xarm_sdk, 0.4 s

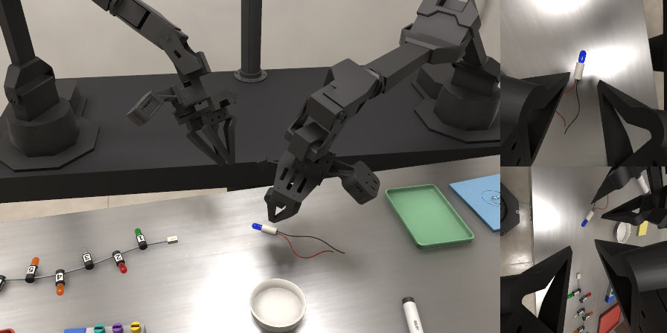R 322 -110 106, 49 33 -81, 70 41 59, 30. L 391 -26 48, -10 -24 -96, -88 47 -3, 36. Camera 927 -143 559, -78 10 -61, 12 99 1
right.set_servo_cartesian([322.1, -109.5, 106.0, 143.7, -1.8, 121.6])
right.set_gripper_position(386)
left.set_servo_cartesian([391.2, -26.0, 47.6, -178.3, -15.2, -118.8])
left.set_gripper_position(464)

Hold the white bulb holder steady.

left.set_servo_cartesian([394.6, -34.8, 20.2, -179.5, -15.6, -118.1])
left.set_gripper_position(469)
